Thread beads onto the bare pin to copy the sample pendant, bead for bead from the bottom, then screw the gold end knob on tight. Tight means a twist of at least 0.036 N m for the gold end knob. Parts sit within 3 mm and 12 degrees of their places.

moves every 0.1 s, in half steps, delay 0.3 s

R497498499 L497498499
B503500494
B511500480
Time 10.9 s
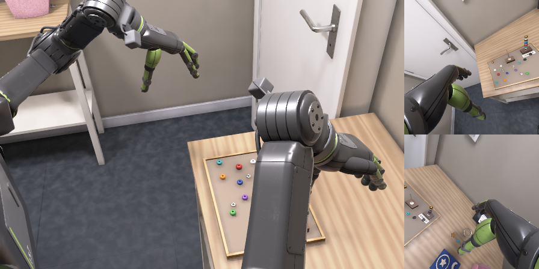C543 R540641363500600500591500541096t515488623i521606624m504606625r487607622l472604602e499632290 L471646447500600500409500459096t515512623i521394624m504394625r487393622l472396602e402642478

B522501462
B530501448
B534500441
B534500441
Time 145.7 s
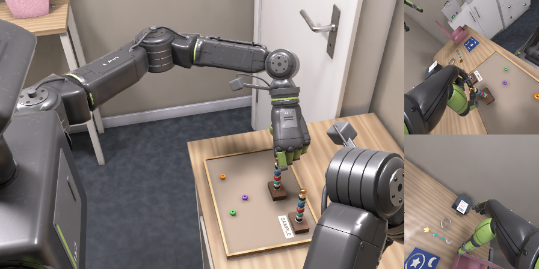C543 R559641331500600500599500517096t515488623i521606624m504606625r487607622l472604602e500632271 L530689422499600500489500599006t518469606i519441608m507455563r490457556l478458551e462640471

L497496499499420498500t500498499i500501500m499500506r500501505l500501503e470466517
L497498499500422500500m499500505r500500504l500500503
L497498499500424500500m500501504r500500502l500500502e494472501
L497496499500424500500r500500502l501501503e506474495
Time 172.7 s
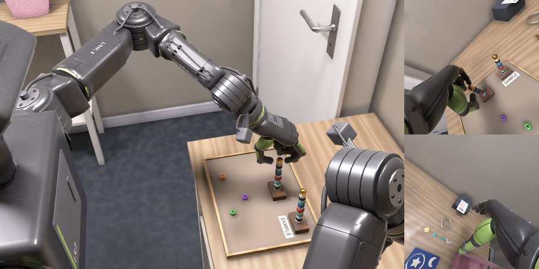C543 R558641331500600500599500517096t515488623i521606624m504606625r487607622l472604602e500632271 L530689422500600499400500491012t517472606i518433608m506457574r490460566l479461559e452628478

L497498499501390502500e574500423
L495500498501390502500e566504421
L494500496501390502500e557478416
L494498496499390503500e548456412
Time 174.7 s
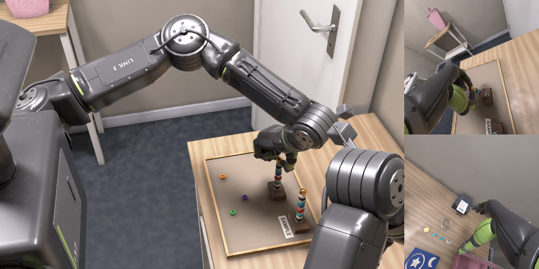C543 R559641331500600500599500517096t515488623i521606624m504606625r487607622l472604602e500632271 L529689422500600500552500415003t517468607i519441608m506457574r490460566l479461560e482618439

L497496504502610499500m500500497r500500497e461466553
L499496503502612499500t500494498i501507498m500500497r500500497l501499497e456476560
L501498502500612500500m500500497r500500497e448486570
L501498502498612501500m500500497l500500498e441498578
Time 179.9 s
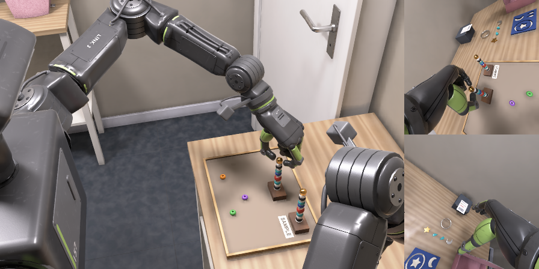C543 R559641331500600500599500517096t515488623i521606624m504606625r487607622l472604602e500632271 L530688422500600499421501561007t517470607i518438608m507457574r490460566l479461560e450620478

Lt500500498i500502498r500500499
Lt500497498i500504497m500500498r500500497l500499498
Lt500495497i501506496m500500497l501500497
Li501505497m500500497r500500497
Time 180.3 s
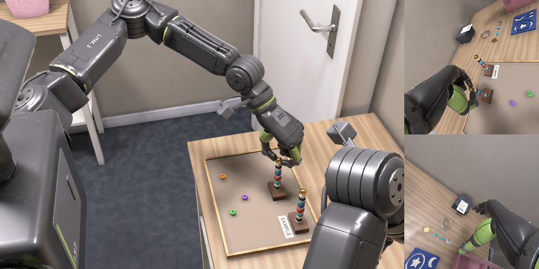C543 R559641331500600500599500517096t515488623i521606624m504606625r487607622l472604602e500632271 L530688422500600499421501561003t518468607i519442609m507457574r490460566l479461560e450620478

Lt500494497i501507497m500500497r500500497l501500497
Lm500500497r500500497
Lm500500497r500500497l500500498
Lm500500497r500500497l500500498
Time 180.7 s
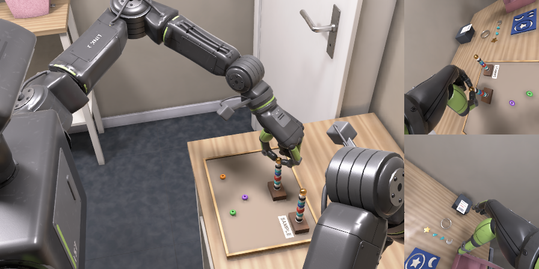C543 R559641331500600500599500517096t515488623i521606624m504606625r487607622l472604602e500632271 L530689422500600499421501561002t518467606i518442607m507456571r490460563l479461557e450620478

hold
Lm500500497r500499497l500499498
hold
hold
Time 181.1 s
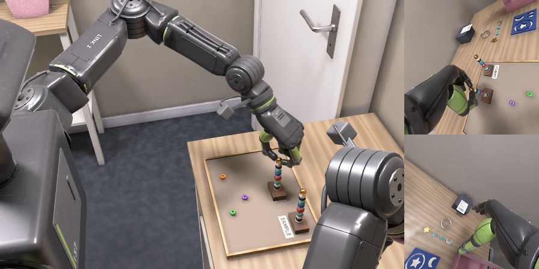C543 R559641331500600500599500517096t515488623i521606624m504606625r487607622l472604602e500632271 L530688422500600499421501561002t517466606i518442608m507456567r491460559l479461554e450620478

Lm500499498r499499499l500499499
hold
hold
Lt500495498m500499499r500499499l500499499
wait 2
Lt501494497i501505497m500500501r500500501l500500501
Lt500500499i500497499m500501502r500501502l500501502
Lt500502500i500495500m500501503r500501503
Lt501503500m500500503r500501503l501501502
Lt501502500m500500503l501500502
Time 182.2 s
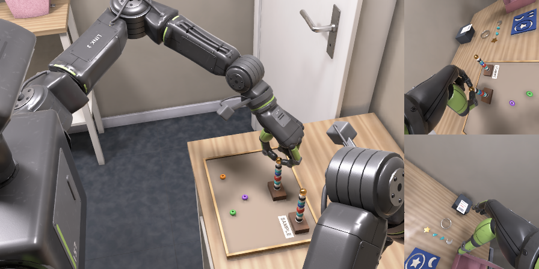C543 R559641331500600500599500517096t515488623i521606624m504606625r487607622l472604602e500632271 L530688422500600499421501561003t517466606i518442608m507455563r490458556l478458551e450620478

Lr500500502
Lt501500500m500500502
Lt501498499i500503499l500500501
Lt501494498i501508498r500500501
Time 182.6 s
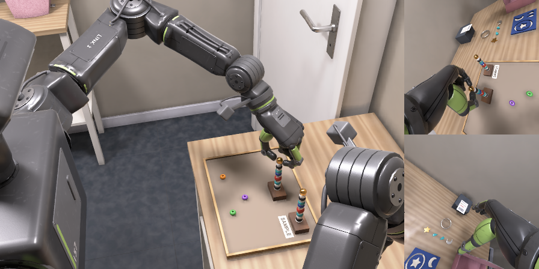C543 R559641331500600500599500517096t515488623i521606624m504606625r487607622l472604602e500632271 L530688422500600499421501561007t518469606i518437608m507455567r490459560l479459554e450620478

Lt500490497i501512497m500500501l500501501
Lt498491498i501510497r500500501
hold
Lt498491497i502509496
Lt498491496m500500501r500500501l500500501
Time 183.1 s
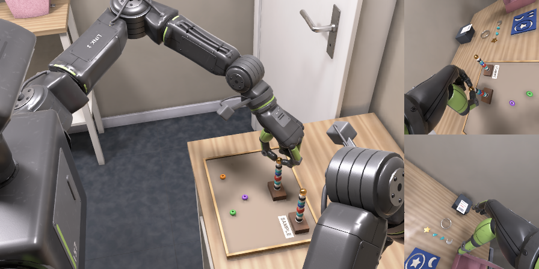C543 R559641331500600500599500517096t515488623i521606624m504606625r487607622l472604602e500632271 L530688422500600499421501561003t519466605i518441608m507455569r490459561l478460555e450620478

L498502501501500502500t498491496i503510495
Lt498490496
Lt498490496
Lt498490496i501511495
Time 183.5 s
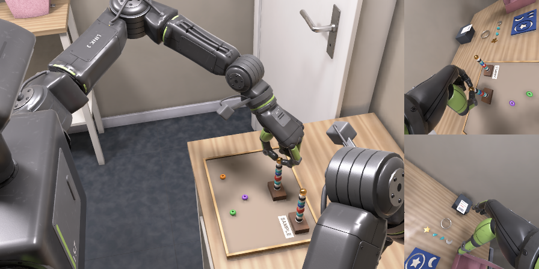C543 R558641331500600500599500517096t515488623i521606624m504606625r487607622l472604602e500632271 L530688422500600499421501561001t516465606i519441609m507455569r490459562l478460556e450620478

Lt499490496
Lt495498500i503503499
Lt495501499i503499499
Lt495502500i503497500
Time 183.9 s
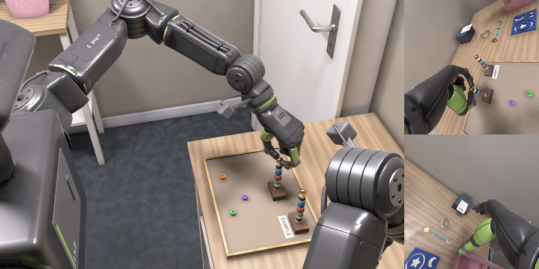C543 R559641331500600500599500517096t515488623i521606624m504606625r487607622l472604602e500632271 L530688422500600499421500561000t513464606i524443609m507455570r490459563l478460557e450620478

Lt498503500i501496500
Lt504503500i497495500
Lt509503500i492496500
Lt511503500i491497500
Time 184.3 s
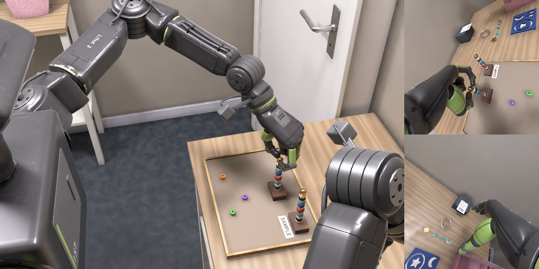C543 R559641331500600500599500517096t515488623i521606624m504606625r487607622l472604602e500632271 L530689422499600499421500561001t507465606i528442608m507455570r490459563l478460557e451620477

Lt507501500i493500500
Lt504496499i498505499
Lt501492497i501510497
Lt501490497i502511496
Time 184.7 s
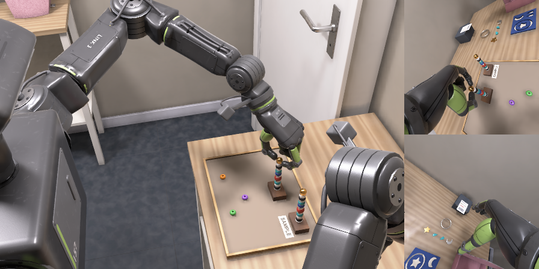C543 R558641331500600500599500517096t515488623i521606624m504606625r487607622l472604602e500632271 L530689422499600499421500561006t517468606i520438608m507455570r490459563l478460557e451620478

Lt498492497
Li501509496
Lt498491496
Lt498491496i502510495
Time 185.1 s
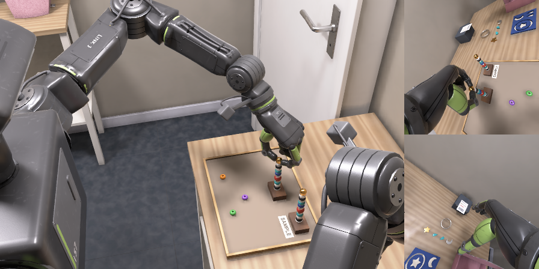C543 R559641331500600500599500517096t515488623i521606624m504606625r487607622l472604602e500632271 L530689422499600499421500561002t518466606i519441608m507455570r490459563l478460557e451620478

Lt498491496i503510495
Lt498490496
Lt498490497i502511495
hold
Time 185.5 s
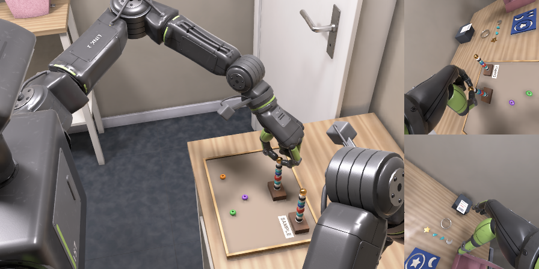C543 R559641331500600500599500517096t515488623i521606624m504606625r487607622l472604602e500632271 L530689422499600500421500561001t516465606i519441609m507455570r490459563l478460557e450620478

Lt500491497
Lt495503501i503495502
Lt493506501i505491503
Lt495506500
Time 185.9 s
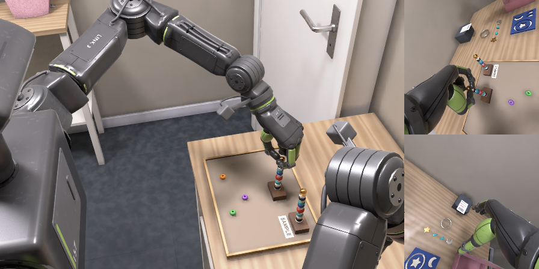C543 R558640331500600500599500517096t515488623i521606624m504606625r487607622l472604602e500632271 L530689422499600500421500561000t513460605i524450606m507455570r490459563l478460557e450620478

Lt501505500i500493501
Lt507504500i494495500
Lt510503500i490496499
Lt509501500
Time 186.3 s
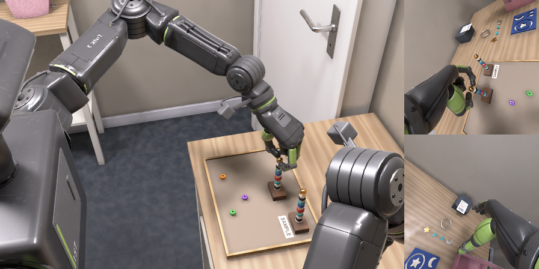C543 R559641331500600500599500517096t515488623i521606624m504606625r487607622l472604602e500632271 L530689422499600499421500561001t507465606i528442608m507455570r490459563l478460557e451620477

Lt505498499i496503499
Lt502494498i500508498
Lt501490497i502512497
Lt499491498
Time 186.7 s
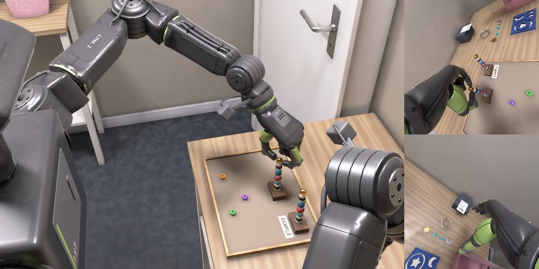C543 R558641331500600500599500517096t515488623i521606624m504606625r487607622l472604602e500632271 L530689422499600499421500561006t518468606i518438607m507455570r490459563l478460557e451620478

hold
Lt498491496i501509495
L497500499t498491496i502510495
Lt497491496
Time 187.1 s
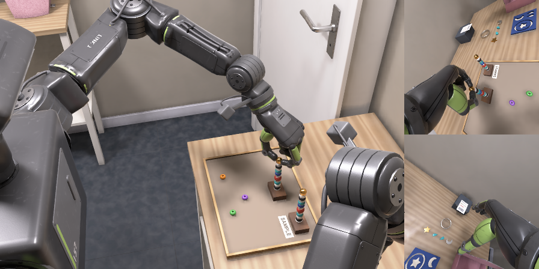C543 R559641331500600500599500517096t515488623i521606624m504606625r487607622l472604602e500632271 L530688422500600499421500561002t518466606i519441608m507455570r490459563l478460557e451620478

Lt498490496i503510495
Lt497490496i501511495
Lt498489496
Li499511495
